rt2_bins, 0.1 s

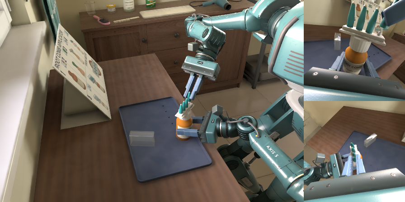R 414 -9 161, 50 54 -68, 74 -68 0, 11. L 438 13 50, 84 -48 -25, -50 -87 0, 52. Base. Camera 608 638 637, -9 -80 -59, -99 14 -4

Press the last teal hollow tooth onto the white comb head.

0 128 128 127 128 128 128 255 128 128 128 128 128 128 146 128 128 128
